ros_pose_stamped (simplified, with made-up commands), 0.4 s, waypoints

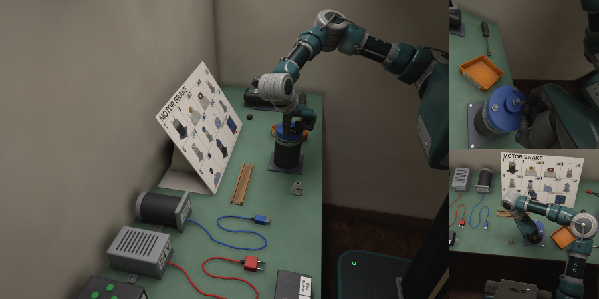R 443 -13 139, 0 0 -100, -67 -75 0, 2, tips 17 34 106, 20 58 108, 6 43 70, -10 40 62, -22 39 56. Base. Camera 422 813 682, 24 -77 -59, -96 -26 -4
pose: {position: {x: 0.4432, y: -0.0128, z: 0.1389}, orientation: {x: -0.934, y: 0.357, z: 0.000, w: 0.001}}
gripper: {position: 0.0018}
thumb: {thumb_x: 0.0167, thumb_y: 0.0336, thumb_z: 0.1062}
index: {index_x: 0.0202, index_y: 0.0577, index_z: 0.1076}
middle: {middle_x: 0.0060, middle_y: 0.0431, middle_z: 0.0700}
ring: {ring_x: -0.0096, ring_y: 0.0396, ring_z: 0.0622}
little: {little_x: -0.0215, little_y: 0.0393, little_z: 0.0560}
base: {forward: 0.0000, left: 0.0000, turn_left: 0.000}

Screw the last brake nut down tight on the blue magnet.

pose: {position: {x: 0.4431, y: -0.0134, z: 0.1396}, orientation: {x: -0.976, y: 0.220, z: 0.000, w: -0.001}}
gripper: {position: 0.0000}
thumb: {thumb_x: 0.0186, thumb_y: 0.0430, thumb_z: 0.1012}
index: {index_x: 0.0204, index_y: 0.0474, index_z: 0.1025}
middle: {middle_x: 0.0060, middle_y: 0.0440, middle_z: 0.0715}
ring: {ring_x: -0.0103, ring_y: 0.0404, ring_z: 0.0640}
little: {little_x: -0.0207, little_y: 0.0393, little_z: 0.0577}
